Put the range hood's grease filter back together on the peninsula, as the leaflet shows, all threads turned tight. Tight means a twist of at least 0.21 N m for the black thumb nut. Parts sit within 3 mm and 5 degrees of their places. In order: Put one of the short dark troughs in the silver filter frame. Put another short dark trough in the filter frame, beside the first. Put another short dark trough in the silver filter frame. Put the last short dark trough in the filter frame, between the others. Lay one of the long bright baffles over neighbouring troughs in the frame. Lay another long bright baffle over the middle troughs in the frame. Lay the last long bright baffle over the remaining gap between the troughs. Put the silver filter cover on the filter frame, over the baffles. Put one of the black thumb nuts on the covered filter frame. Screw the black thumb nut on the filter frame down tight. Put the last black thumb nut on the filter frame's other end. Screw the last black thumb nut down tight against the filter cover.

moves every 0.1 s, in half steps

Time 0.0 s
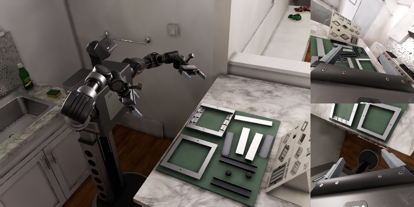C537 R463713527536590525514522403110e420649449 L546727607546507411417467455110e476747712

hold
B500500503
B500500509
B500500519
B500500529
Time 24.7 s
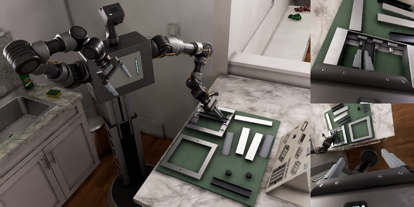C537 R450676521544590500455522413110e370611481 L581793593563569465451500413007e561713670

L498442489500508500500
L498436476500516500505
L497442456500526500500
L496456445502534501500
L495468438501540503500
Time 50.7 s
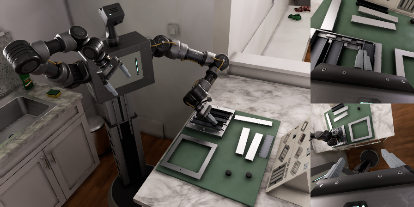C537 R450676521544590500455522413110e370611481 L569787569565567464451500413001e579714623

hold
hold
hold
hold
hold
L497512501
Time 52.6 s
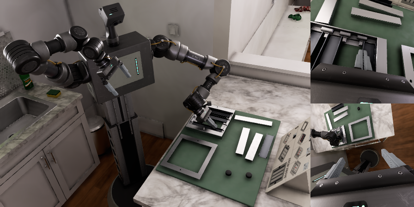C537 R450676521544590500455522413110e370611481 L569794569565567464451500413001e578715610

L500500500500500500508
hold
hold
hold
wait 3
L500488500
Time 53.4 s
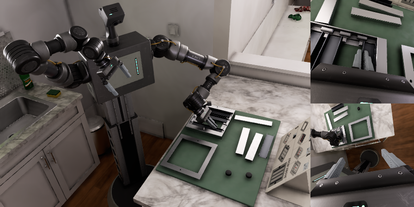C537 R450676521544590500455522413110e370611481 L569794569565567464451500413007e578715610

L500474500e511482529
L499460502e514474550
L499452502500500500504e512472560
L499456502
L498466499
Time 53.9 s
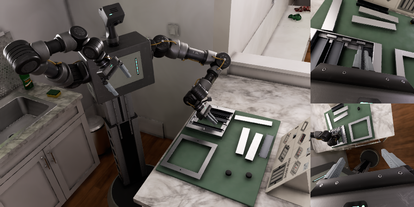C537 R450675521544590500455522413110e370611481 L569785570565567464451500413008e581710622

L499482497
L499492497
hold
hold
hold
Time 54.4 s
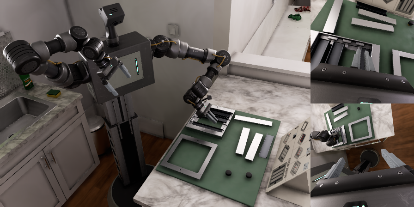C537 R450676521544590500455522413110e370611481 L568783569565567464451500413011e581709625

hold
hold
hold
B500500499
B500500489
B500500472
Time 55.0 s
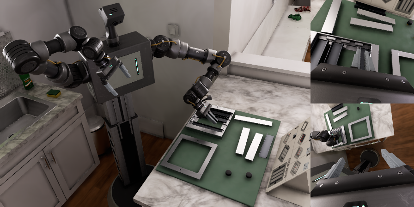C537 R449676521543590499454522414110e369611482 L568783567564567462449500414011e581709624

L499498497 B500500453
R494500498 B500500442
L495498496 B500500442
B500500450
B500500466
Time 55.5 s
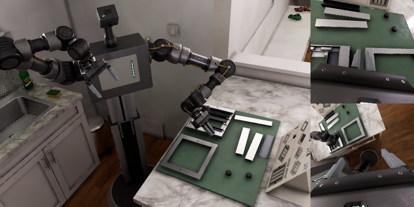C537 R432676517543590491439522424110e348611494 L559783540556567451434500425011e583709595

L505502504 B500500485
L506502507
hold
R503500499
hold
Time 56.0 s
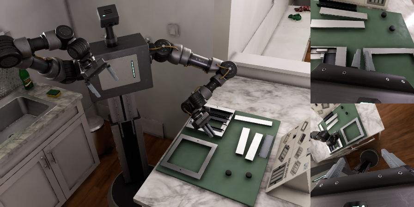C537 R433676518542590491437522425110e346611497 L559783540555567450433500426011e583709591

hold
hold
hold
hold
hold
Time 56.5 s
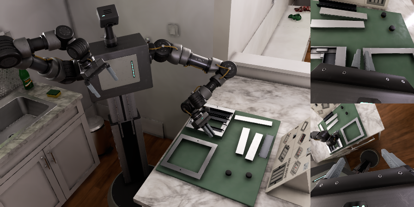C537 R433676518543590491438522425110e346611496 L559783540555567450433500426011e583709591

L500496500
L501482498
L504464499
L514444497
L525430494500502500500
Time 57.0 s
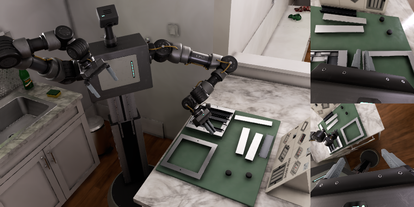C537 R432676518543590491438522425110e346611496 L561775539556567451433501425011e585704597

L547422487500506500500
L559426483501510503500
L549448482501512503500e503438578
L538466484501512503500e498462570
L532478488500510500500e497472548
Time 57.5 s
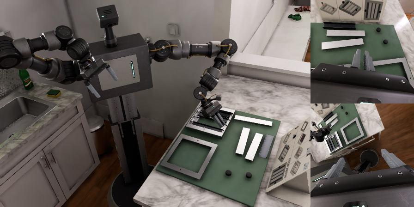C537 R432676518543590491438522425110e346611497 L573762536550568447427500431011e588688616

L528478487500510500500
L528482489500510500500
L528484489500510500500
L539484487502514501500
L554480479503526503500
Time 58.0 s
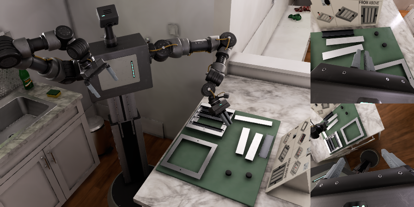C537 R432676518543590491438522425110e346611496 L581758532544569443420501439011e588681622

L568478478505534504500
L570480479505538504500
L563486480506538502500
L556492480506540502500
L549496482506540502500
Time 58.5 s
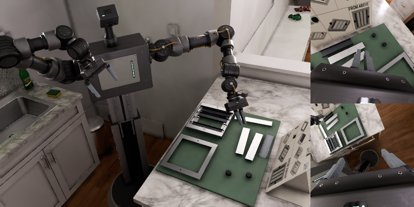C537 R432676518543590491438522425110e346611496 L597754527522573435405501469011e586673628

L549496484506538502500
L545498487506538502500
L542500485504538501500
L539502487506538502500
L539504487506536500500
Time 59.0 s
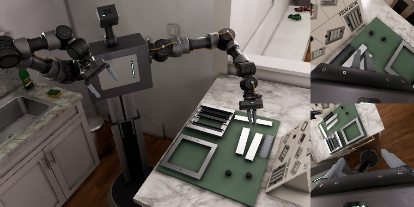C537 R432675518543590491438522425110e346611496 L608754524499576435400500502011e587676624

L538506488506536500500
L538508490507538498500
L538508490505538498500
L535512492505538498500
L531516492505536498500
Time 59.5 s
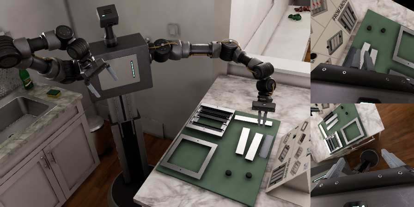C537 R432676518543590491438522425110e346611496 L618756521479579442406500534011e589686608

L524518492507532498500
L519522494504526499500e494496389
L515522495503518499500e492494405
L513516500503510497500
L506508502503504497500
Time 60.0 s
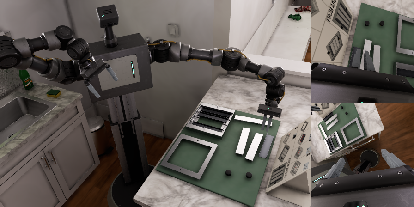C537 R432676517543590491437522425110e346611496 L621761520470581449413500550011e588687584

hold
L501500503
hold
hold
R499510497e500510500 L499510497e500510500
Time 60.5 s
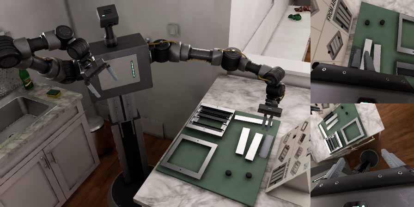C537 R432676518543590491438522425110e346611496 L622761520471581449413500550011e587686583

R498524499e500524500 L500524500e500524500
R500542500e501540498 L500542500e499540497
R502552501e503548497 L500552500e499550497
R500556500e503550497 L500556500e499552497
R500550500e501548498 L500550500e500548500
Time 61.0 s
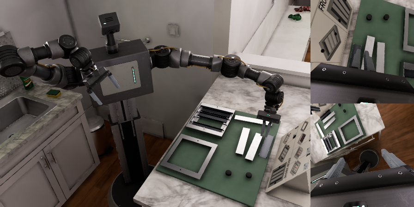C537 R433687518542590491438522425110e346621496 L622773520471581449413500550011e587696582

R498544499e500546500 L500544500e500546500
R497544501e500546500 L500544500e500546500
R497540501e499544502 L499540502e499544502
R500530500e495538507 L500530500e502536505
R500514500 Le502518505
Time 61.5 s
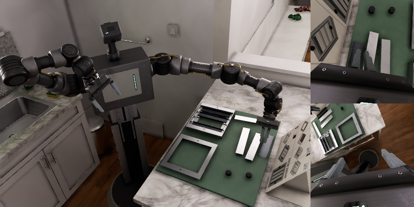C537 R432697518543590491437522425110e346632496 L622782520471581449413500550011e587707582

hold
hold
L497500501
hold
hold
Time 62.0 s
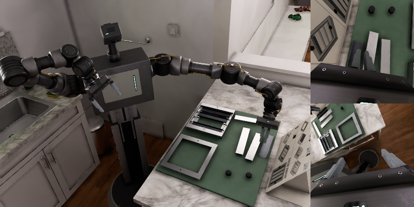C537 R432697518543590491438522425110e346633497 L622782520471581449413500550011e587708583

L496510494
L490524486
R500500500 L485538477e497516497
L484548473e496520494
L485550477498502499500e495522492
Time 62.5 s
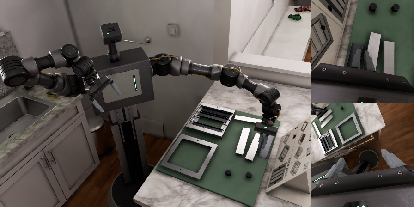C537 R432697518543590491438522425110e346633497 L619790516470581449414500550011e587711582

L491542484e495520490
L496528492e496512494
L497514497
hold
L500500500
hold
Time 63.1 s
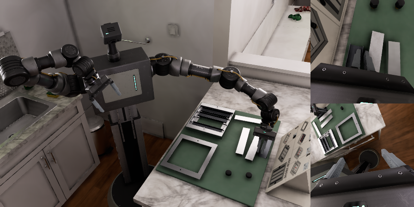C537 R432697518543590491438522425110e346632496 L618795514470581449414501551011e586714580

hold
L500500500500500500489
hold
hold
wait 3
R500498500 L500498500
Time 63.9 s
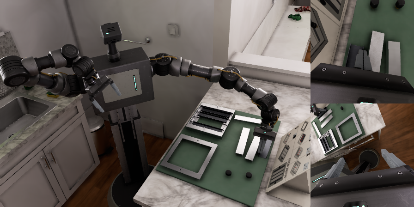C537 R432697518543590491438522425110e346632496 L618796514470581449414501551001e586714580

R500490500e500492500 L500490500e500490500
R499474502e500476500 L500474500e500474500
R497456501e499460502 L500456500e501458503
R497446501e497452503 L497442501e502448505
R497446501e497452503 L497442501e502448505
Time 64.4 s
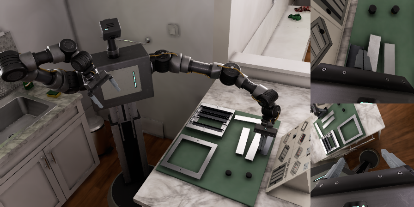C537 R432689518543590491438522425110e345626497 L618788514470581449414501551001e586707581

R499450502e499454502 L500448500e502452501
R500456500e500456500 L500458500e501456498
R501458498e501456498 L500460500e499456497
R501462498e501456496 L500462500e499458497
R500472500e504462495 L500470500e496466492
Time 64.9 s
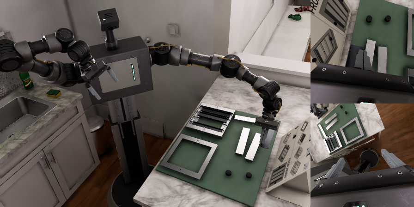C537 R433677518543590491438522425110e345614497 L618776514470581449414501551001e586695581

hold
hold
hold
hold
hold
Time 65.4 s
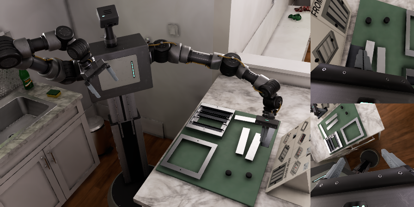C537 R433676518543590491438522425110e346611496 L618775514470581449414500551001e586693580

L493490508500494500500
L488480517502488501500
L482478527502480501500
L476480532500474500500
L469482540498468499500
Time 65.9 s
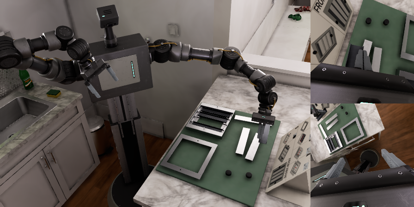C537 R433676518543590491438522425110e346612496 L615771518477581446408500540001e589691598

L465484543498464499500
L462488546500460500500
L460490545500460500500
L458492544499462502500
R498500499 L460496545499462502500
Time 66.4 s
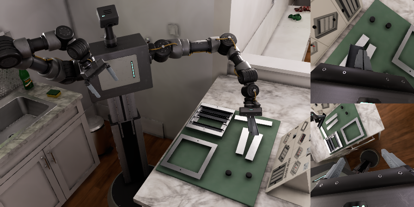C537 R432676518543590491438522425110e346611496 L606768529496581441400501507001e588681621

L461498548500462500500
L463500548500462500500
L463500548500462500500
L463502548500462500500
L463504548500462500500
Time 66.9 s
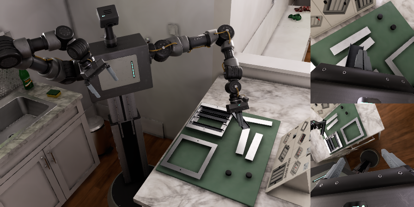C537 R432676518543590491438522425110e346612496 L597768541516581443404501473001e586672630

L461506548499462502500
L463506548500462500500
L463508550500462500500
L463510548500462500500
L463512550502460501500
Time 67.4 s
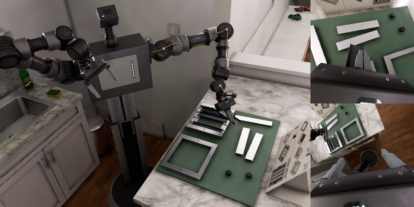C537 R432676518543590491438522425110e346611496 L587770554534581452418500442001e585670632

L463514550502462501500
L463518550500462500500
L462526552500462500500
L463532550500462500500
L469544540500470500500
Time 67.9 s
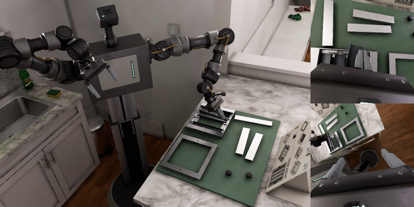C537 R432676518543590491438522425110e346611496 L578776567548581466442500418001e586677629

L476554530500478500500
L487552519502488501500
L497538508
L500522500
L498512499
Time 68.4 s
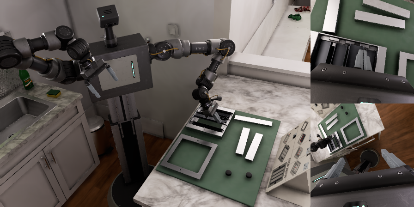C537 R433676518543590491437522425110e346611497 L575786571551581471451500413001e586689624

L498504499
hold
L500500500
hold
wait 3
L500510500500498500500
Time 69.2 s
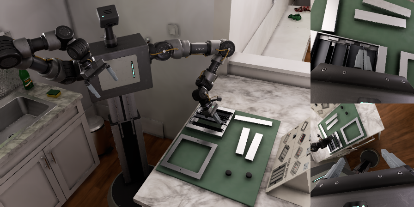C537 R432676518543590491438522425110e346611497 L575787571551581471451500413001e586690624

L501520498
L501528498
L500526500
L499522502
L497518501
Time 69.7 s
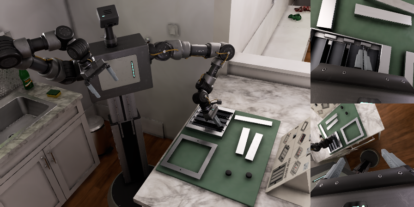C537 R432676518543590491438522425110e346611497 L575793570551581472452500413001e585694622

L499512502501500498500
L500506500
hold
hold
hold
L498500499500500500510
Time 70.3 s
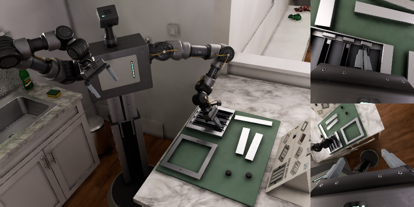C537 R432676518543590491438522425110e346611497 L575795570552581472451501413001e585697622

L499500502500500500508
hold
hold
hold
hold
L500480500
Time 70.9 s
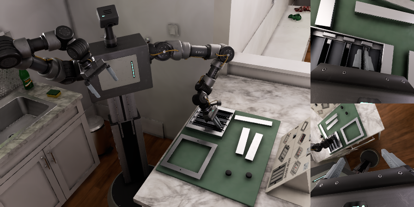C537 R432676518543590491438522425110e346611497 L575795571552581472451501413007e585697622

L501460498
L506442489498508499500
L514436480498516499540
L522444468499528497540
L530456460499536497540
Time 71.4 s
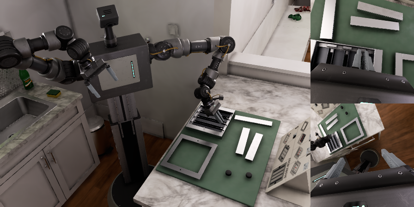C537 R432676518543590491438522425110e346611496 L578782567549580466443500418016e586683626

L532470454497540497534
L534476453497540497500
L532482452496540499500
L532484454496540499500
L532486454496540499500
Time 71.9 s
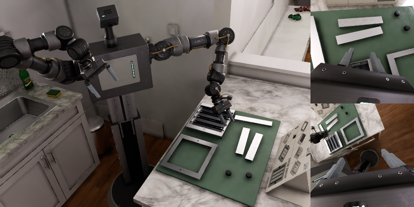C537 R432676518543590491438522425110e346611497 L586776555536578449418500442050e586674630

L532488454497542497500
L532490454496542499500
L529492455496540499500
L529494455496540499500
L529496455496540499500
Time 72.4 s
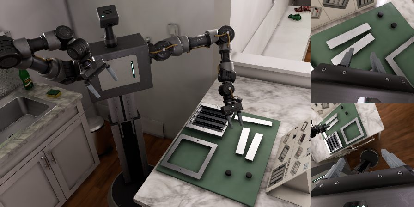C537 R432676518543590491438522425110e346611497 L594774544517576437403501475050e586673629

L529496455496540501500
L529496455496540501500
L528500457496540501500
L530502458496540499500
L530502460498540499500
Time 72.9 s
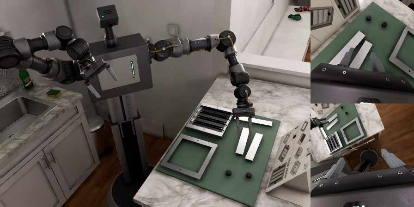C537 R432676518543590491438522425110e346611497 L601774533493573432401500511050e587680623

L528504459497540501500
L528508457497540501500e508546433
L528512459496538501500
L526514463496534501500
L520522473497528501500
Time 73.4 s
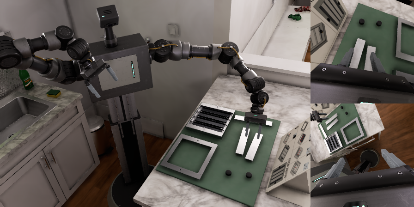C537 R432676518543590491438522425110e346612497 L608776523470571436410501543050e588692607

L513526481499518502500
L505530491500508500500
L500524500
L501512504
L501504503
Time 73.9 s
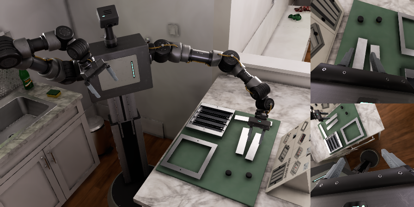C537 R432676518543590491438522425110e346612497 L610782520464571439414500550050e587697597

hold
hold
hold
hold
hold
hold
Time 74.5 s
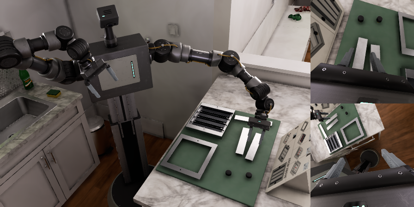C537 R432676518543590491438522425110e346612497 L610782520465571439414500550050e587697597

hold
L495514490
L489530479
L483546470
L484550473
L489546479
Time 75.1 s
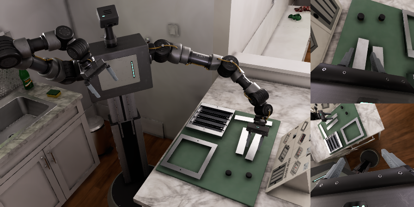C537 R432676518543590491437522425110e346612497 L608790515464571439414500550050e585703591

L494536487
L498522495
L498512499
hold
hold
